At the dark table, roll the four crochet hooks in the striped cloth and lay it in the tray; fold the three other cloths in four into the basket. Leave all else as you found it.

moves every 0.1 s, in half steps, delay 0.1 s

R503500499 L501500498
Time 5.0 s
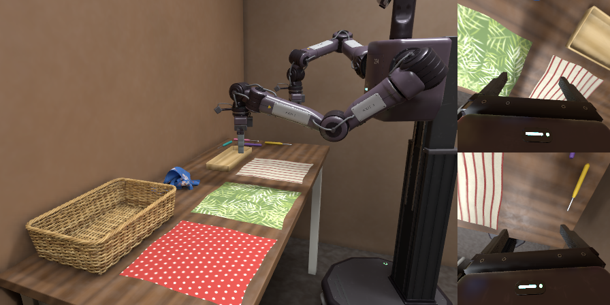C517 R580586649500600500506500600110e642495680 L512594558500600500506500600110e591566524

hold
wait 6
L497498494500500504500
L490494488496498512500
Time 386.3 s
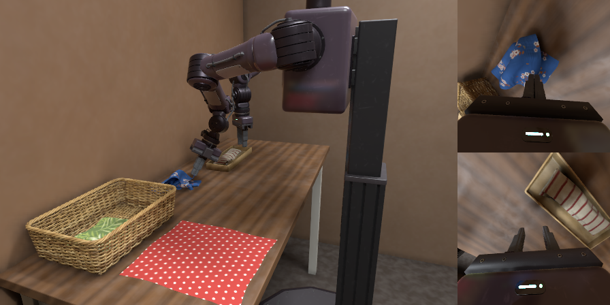C517 R514601596500600500462500593037e570503631 L464616550452587485583550525000e484518500

hold
hold
hold
L504496493501502498500
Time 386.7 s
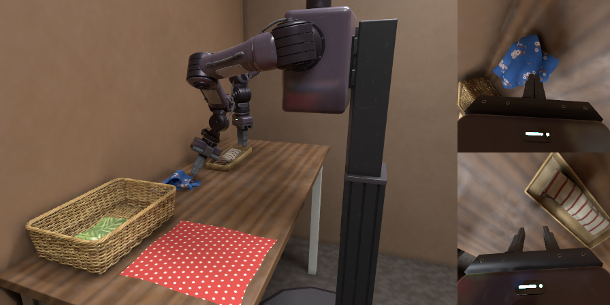C517 R514601596500600500462500593037e570503631 L465615550452587485583550525000e483517500

L506490488503504495500
L508482480502508492500e476470476
L513476475503512490500e472450472
L516472470504514488500e469444464
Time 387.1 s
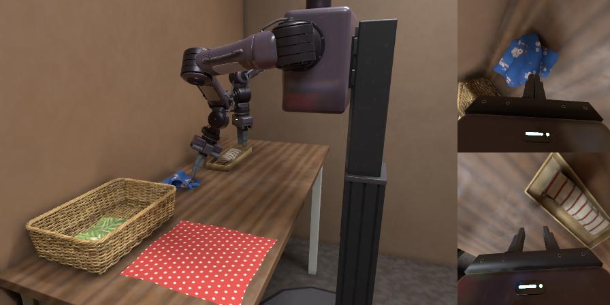C517 R514601596500600500462500593037e570503631 L466612547456589488586546522000e480514497

L517470468503514486500e471444460
L518470466501514485500
L518470466503512486500
L517472464502512488500
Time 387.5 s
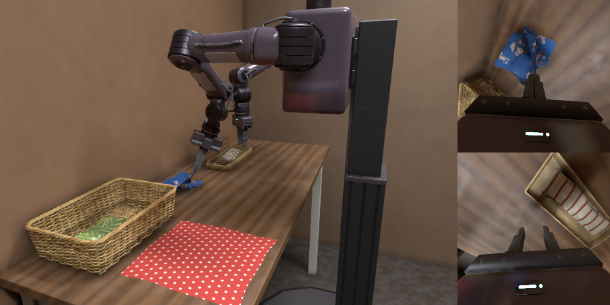C517 R514601596500600500462500593037e570503631 L470605541464593495592536513000e474502488

L518476462499514488500
L518478462501512489500
L516478461501512489500
L517478459498512490500
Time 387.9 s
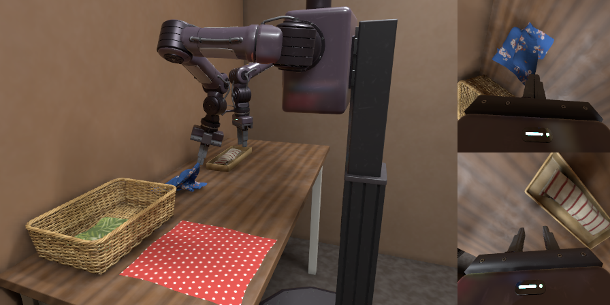C517 R514601596500600500462500593037e570503631 L474599531473596499596527503000e468496473

L517478459498512490500
L517478459501514489500
L517480459501512489500e495480448
L516480461498512490500
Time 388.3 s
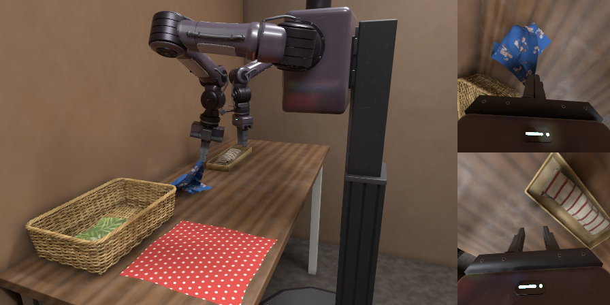C517 R514601596500600500462500593037e570503631 L477594524480598501598520494000e467493464

L516482465498512490500
L511486474501508494500
L509492482500504496500
L505496491
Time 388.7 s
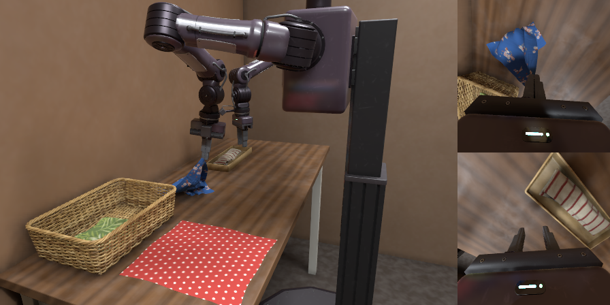C517 R514601595500600500462500593037e570502631 L480591517486599502598515487000e467490455

hold
hold
hold
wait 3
R499502493500494500500 L496502495501502498500
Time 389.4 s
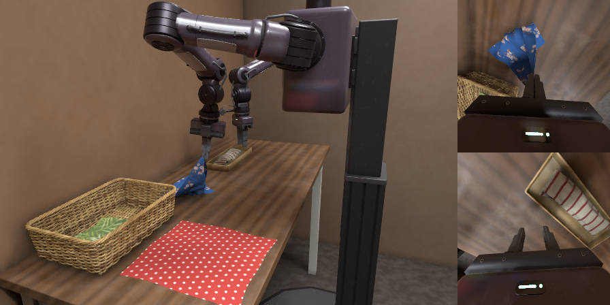C517 R514601596500600500462500593037e570502631 L480590517486599502598514487000e467490454

R496502487500488500500 L489504492504502497500
R492500476500478500500 L477506488505504496500
R490500468500470500500 L469508486505506494500
R489502465500466500500 L463510485508506493500
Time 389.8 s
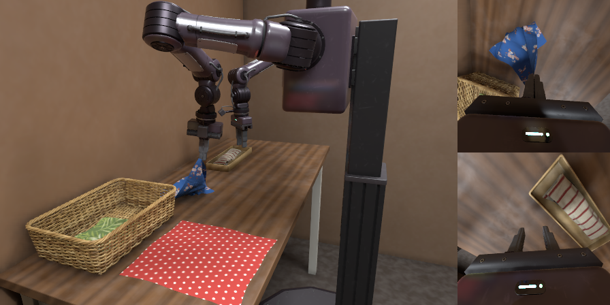C517 R513601593500600500454500589037e568502631 L477591515488599504598512485000e467490449

R487502464500464500500 L461510484509504491500
R488502462500462500500 L461510484509504491500
R488502462499462502500 L461508484508506493500
R486502461499464502500 L463508485505506494500
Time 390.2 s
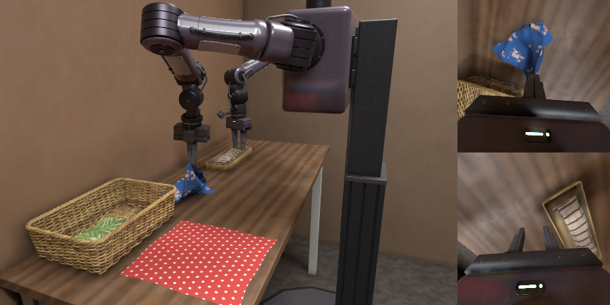C517 R510602585501600500431500572037e560503629 L468593512495599510598507482000e468492439

R485502460500464500500e456494481 L466510487505504494500
R482502461500462500500 L472512488505502496500e504500488
R481504459500462500497 L478514491504502497500
R482506457500464500500 L482512495
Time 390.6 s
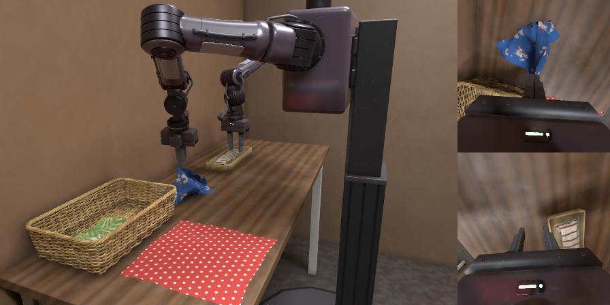C517 R506602577500600500413500550037e552502625 L460595509500599514598503479000e469493434

R479506458500464500500 L485514494
R479506458500464500500 L485514494
R479506458499462502500 L484514496
R479508458499462502500 L484514496
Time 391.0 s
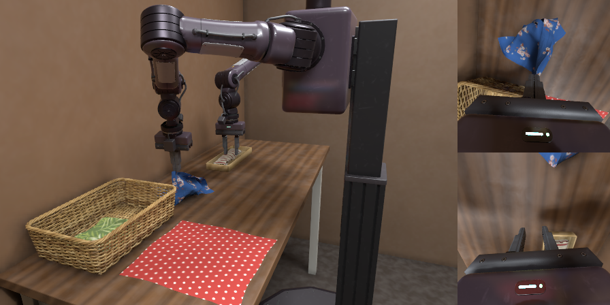C517 R501603567500600500403500524034e542503619 L456597508501599515598502478000e469494434

R479508458500464500500e457496466 L487512495
R476508458500464500500 L490510497
R476510458500464500500 L494506499
R479514458500464500500 L498504499
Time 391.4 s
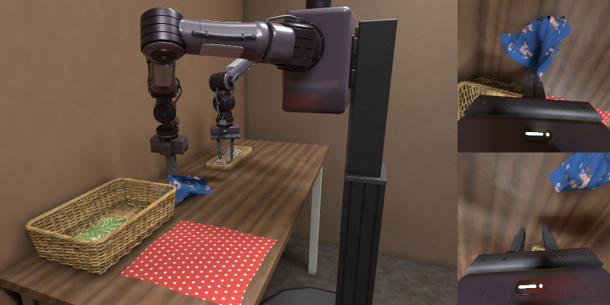C517 R496604558500600500400500495034e533502612 L453600508501599515598503478000e469495434

R476514458499462502500
R476514458499462502500
R476516458500464500497
R477516461500466500500
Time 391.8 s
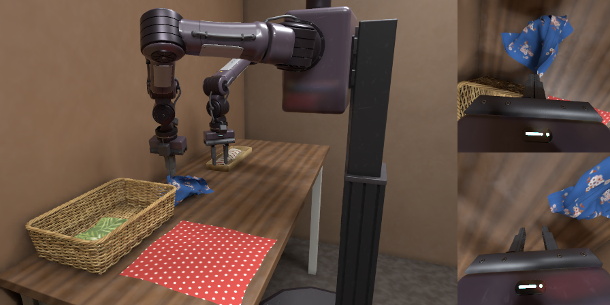C517 R490607549500600500406500466034e525504603 L452600508501599515598503478000e469496434

R481514463499468502500
R487510473499476502500
R492506485500484500500
R497502492500492500500
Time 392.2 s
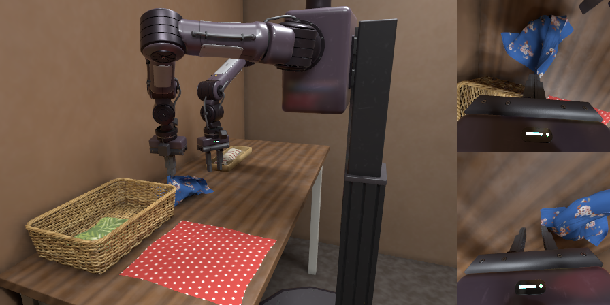C517 R485610541500600500416500445031e520505595 L452600508501599515598503478000e469496434

hold
hold
R502502501
hold
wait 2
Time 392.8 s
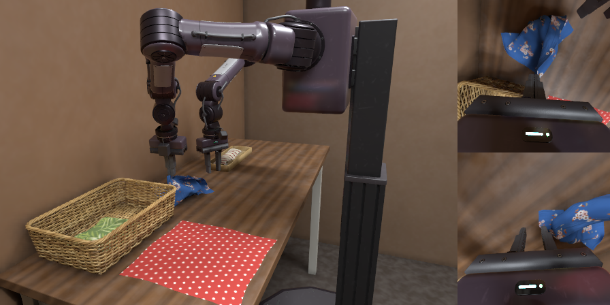C517 R485610540500600500418500442031e519505594 L452600508501599515598503478000e469496434

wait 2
R503500504e500492500 L504500502
hold
R502502501 L502500501
hold
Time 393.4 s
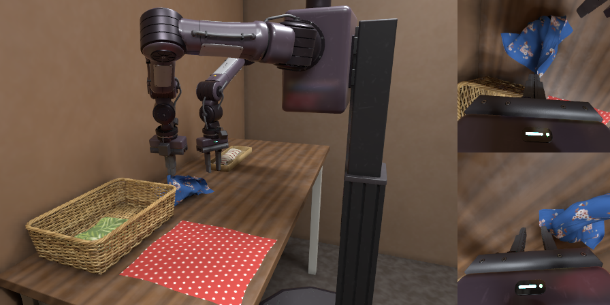C517 R485610540500600500418500442031e519504594 L452600508501599515598503478000e468495434

hold
R499510493
R498520487
R495530479
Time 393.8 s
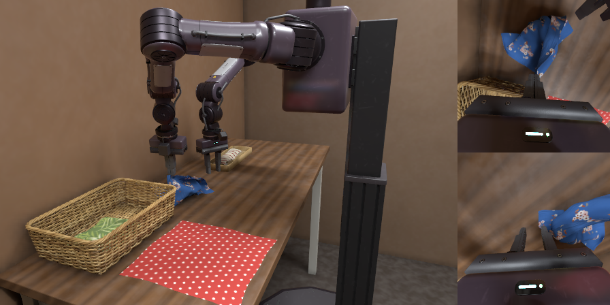C517 R485612539500600500418500442031e519505594 L452600508501599515598503478000e468495434

R492538476
R491540478500502500500
R490536481
R488532489
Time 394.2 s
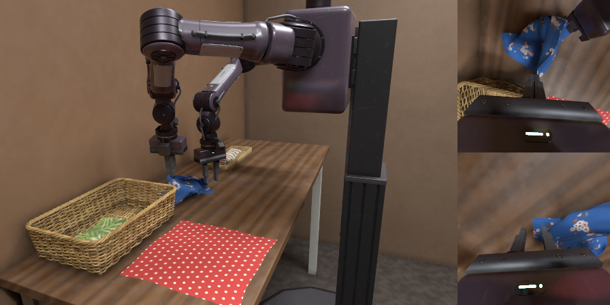C517 R482620535500600500418500443031e516510588 L452600508501599515598503478000e468495434

R488528496
R488522501
R491520500
R496516500
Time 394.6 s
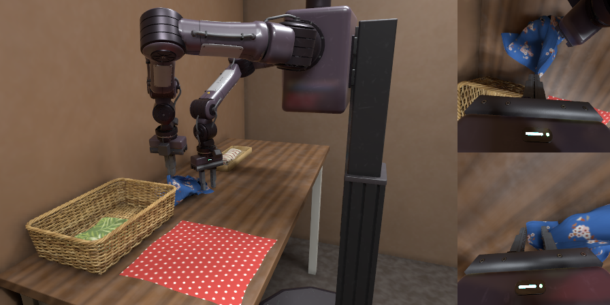C517 R479625534500600500418500443031e515514584 L452600508501599515598503478000e468495434

R498514499
R500510500
R502508501
hold
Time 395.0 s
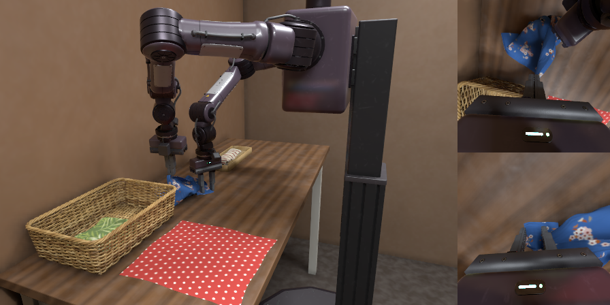C517 R478627533500600500418500443031e515516582 L452600508501599515598503478000e468495434

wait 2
R502506501500500500495
R500506500
hold
R499506497
R497506496
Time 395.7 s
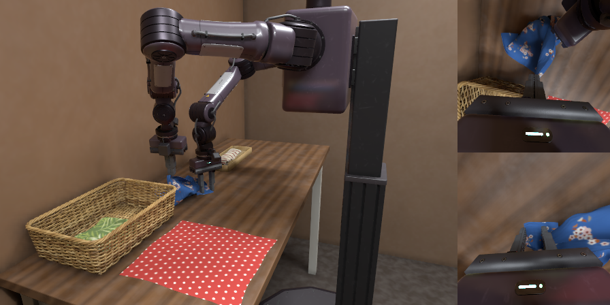C517 R478627533500600500418500443026e515516582 L452600508501599515598503478000e468496435

R497506496500500500495
R497506496
R497506496500500500495
R497506496
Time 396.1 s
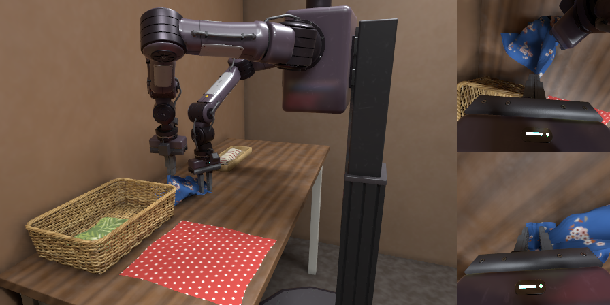C517 R477627532500600500418500443016e515516581 L452600508501599515598503478000e468495435

R499506497500500500495
R497506496
R499506497500500500497
R499506497
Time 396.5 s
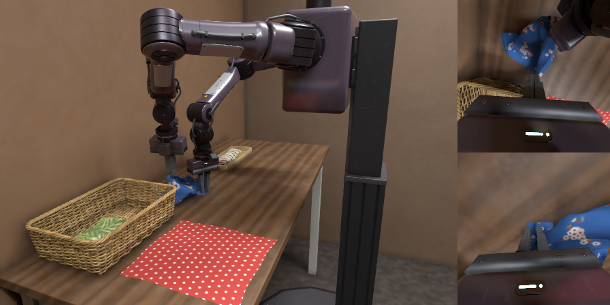C517 R476627532500600500418500443007e515517580 L452600508501599515598503478000e468495435

R499506497500500500497
hold
hold
R502506501
R502506501500500500497
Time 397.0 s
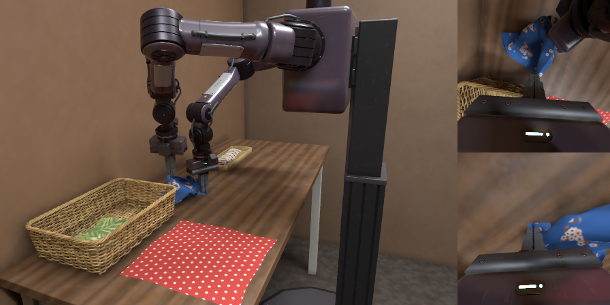C517 R476627531500600500418500443002e514517579 L452600508501599515598503478000e468495435

R502504501
R504500502500496500500 L504498500
R506492505500492500504 L506494501
R511478508500484500500 L509488500
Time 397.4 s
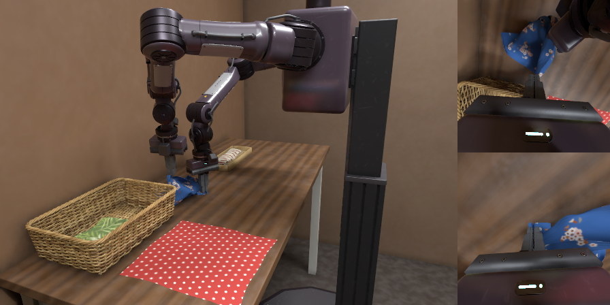C517 R476627531500600500419500442002e514517579 L452600508501599515598503478000e469495434

R517468511500478500500 L512486499
R519464512500474500500e502462522 L512484499
R519464512500474500500e503458520 L512482499
R516464513500472500500 L513482500498502499500
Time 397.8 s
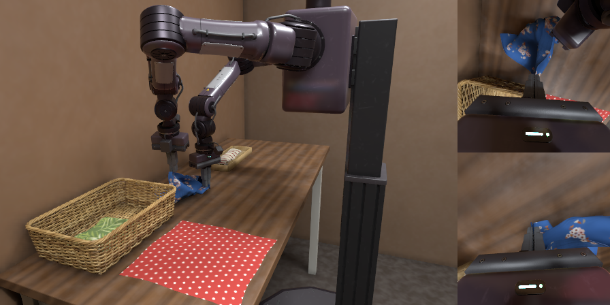C517 R478621534500600500429500430002e515510583 L454597508501599515598503478000e469494433

R515466515500470500500 L515484501
R514470516500470500500 L515486501497504501500
R513472518500470500500 L513486500497506501500
R511472517501468498500 L515486501496506500500
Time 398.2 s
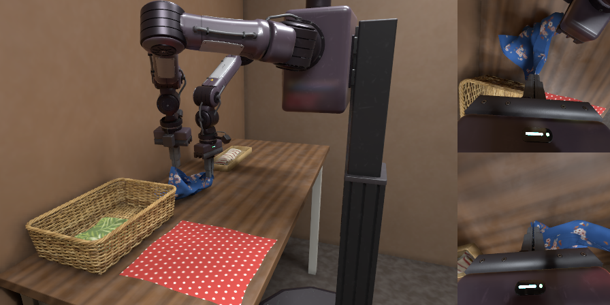C517 R481613537499600500446500416002e516502588 L457593508501599514597502477000e469492433

R511474517501468498500 L515486501496506500500
R511474517500468500500 L515488501496508500500
R511474517500468500500 L517488502496508500500
R511474517500468500500 L517486502496506500500
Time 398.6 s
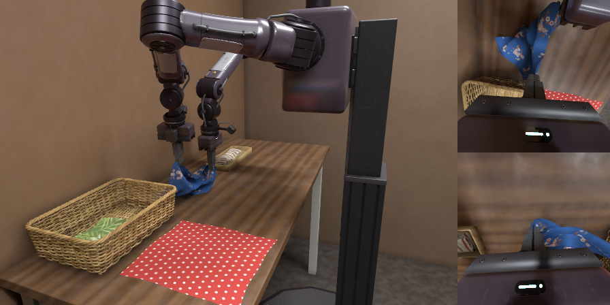C517 R484606541500600500471500404002e518494592 L460589508502599510596501471000e469489434

R511474517500468500500 L515488501496506498500
R511474517500470500500 L513488500496506498500
R511476514498472499500 L513490500497506501500
R507484513500478500500e510476507 L511492501497504501500
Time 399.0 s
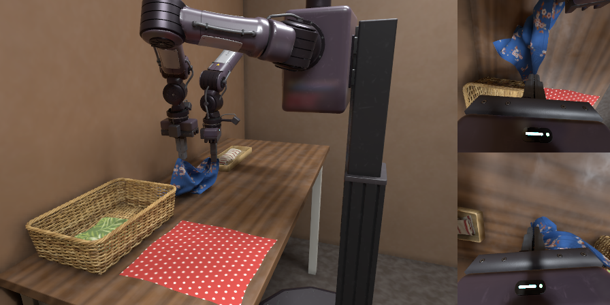C517 R486601544500600500492500400002e521489595 L463587508503600508594500467000e469488436

R507490508500486500500e506480501 L508494502
Re504490502 L504498500500502500500
R502500501500498500500
hold
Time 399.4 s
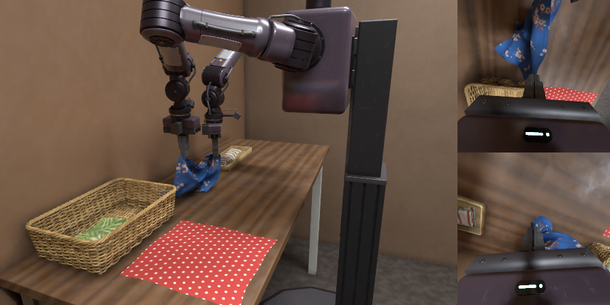C517 R487598546500600500504500400002e522485596 L464585508503600507594500465000e469487436

hold
hold
hold
hold
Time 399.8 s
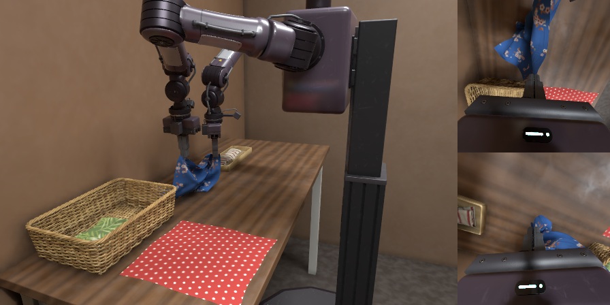C517 R487598546500600500504500400002e522485596 L464585508503600507593500464000e469487436

hold
R502500501
R503494504502496501500 L502498501499500502500
R501486507503490504500 L502496501500500504500
R500476513502480505500 L502492501499502506500
R501466519503474506500 L500488500500502509500
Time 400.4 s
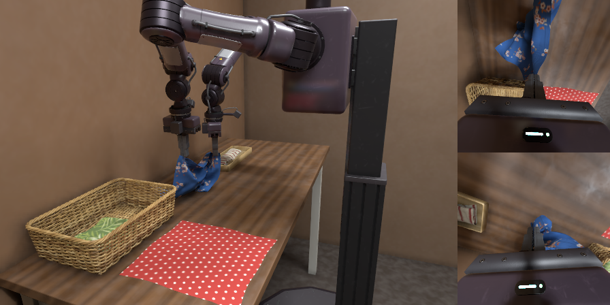C517 R487596547499600501507501400002e523484596 L464585508501600507593501464000e469487436

R502460522505472507500 L499486502499502511500
R502458522505470507500 L499486502499502511500e503484508
R500458522505468507500 L499488502499502511500e503482508
R499458524505468507500 L499486502499502511500
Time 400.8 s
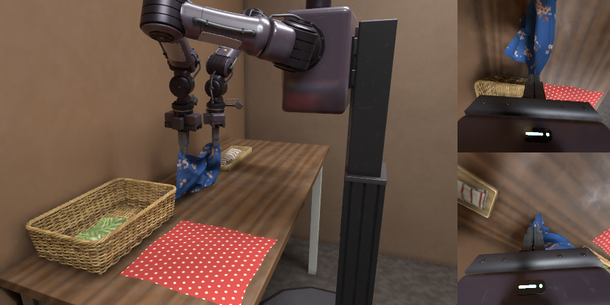C517 R487588552493600503528505404002e528476598 L463582509494600506593507463000e470484437

R497460523508468506500 L496482503499502511500
R493462521508468506500 L494478503502502510500
R489464521508470506500 L490474506503500511500
R487466520510470507500 L488470510503500511500
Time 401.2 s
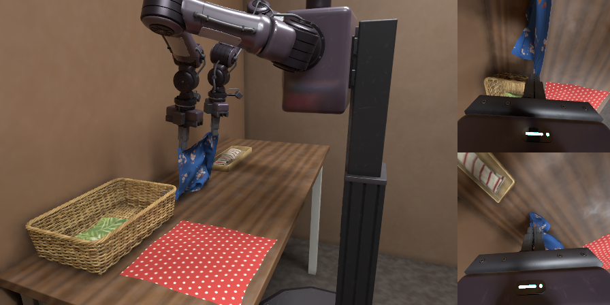C517 R485578557487599506551512415002e533468601 L462577509487599506591515461000e471481437

R484468521510470507500 L487468511503500508500
R484466521510470507500 L487468511503500508500
R483466520510470507500 L486466511504500509500
R483464520511470508500e521472495 L486464511505500512500
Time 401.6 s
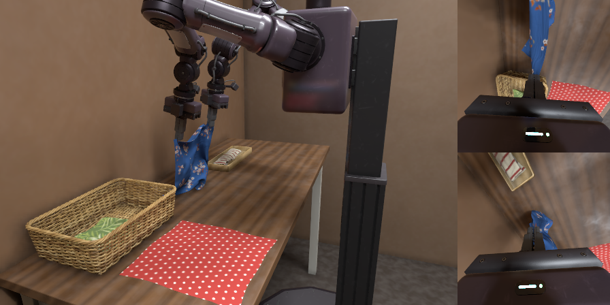C517 R482570561480598509568521430002e538463601 L459570512480598509590522462000e472479437

R482460518511474508500e522470493 L483460511505500512500
R480456517511478508500 L479456514505500512500
R477454518511480510500 L478454516504500513500
R475452518512482511500 L477452515504500513500
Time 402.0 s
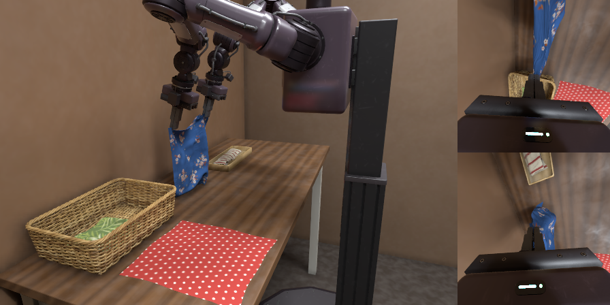C517 R477561566472595512579530447002e543456600 L455561515471595513588531463000e473475436

R476454517512484511500 L479452514505500512500e512476499
R479456514511484510500 L480456512505500512500
R486466511507488508500 L486468509503500511500
R491480509506492505500 L492480507503500506500
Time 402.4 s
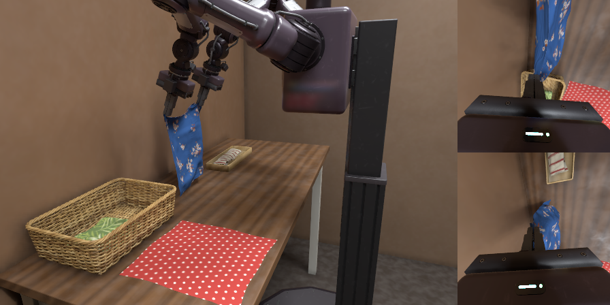C517 R471551569463591516583541461002e548452600 L449551518463591516584541465000e475470436

R495492504 L496492503
hold
L503500499
hold
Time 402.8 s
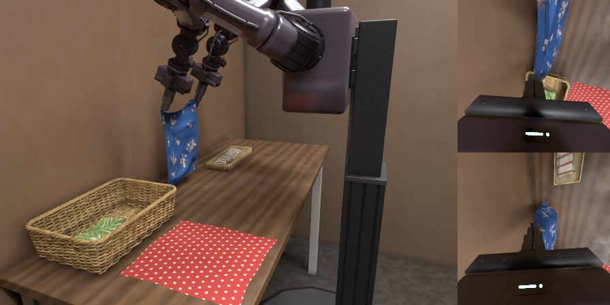C517 R470548571460590517583544465002e549451600 L448548519460590517583543465000e476470435

hold
hold
hold
hold
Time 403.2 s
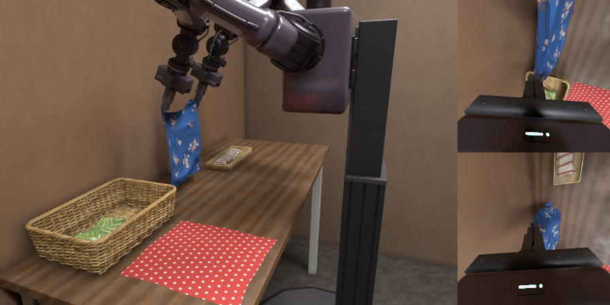C517 R470548571460590517583544465002e549451600 L448548519460590517583543465000e476470435

hold
hold
hold
hold
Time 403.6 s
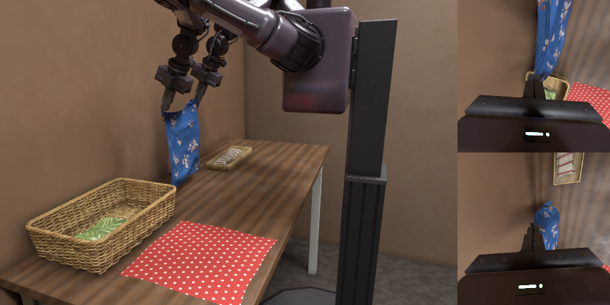C517 R470548571460590517583544465002e549451600 L448548519460590517583543465000e476470435

hold
hold
hold
hold
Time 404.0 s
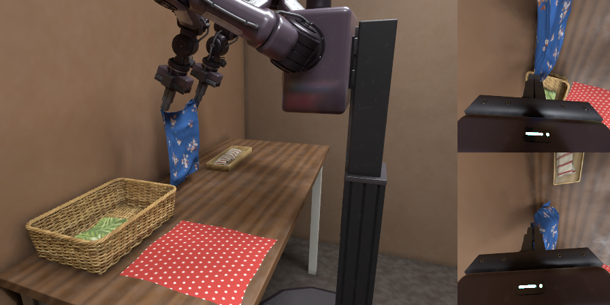C517 R470548571460590517583544465002e549451600 L448548519460590517583543465000e476470435

hold
hold
hold
hold
